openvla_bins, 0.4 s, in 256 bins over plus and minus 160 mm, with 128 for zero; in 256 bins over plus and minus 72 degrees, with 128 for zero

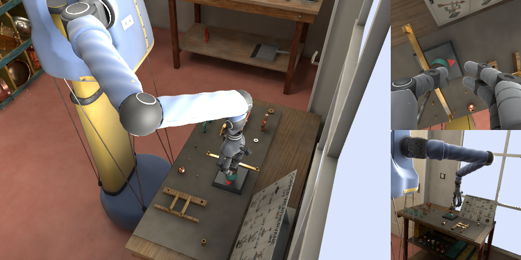R 152 155 1567, 0 73 69, -73 47 -50, 28, tips 0 -26 177, 15 24 178, -15 24 178. Base. Camera 1413, -3 -70 -72

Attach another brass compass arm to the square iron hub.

61 163 115 131 163 165 47 128 128 128 128 128 128 128 128 128 128 128 128
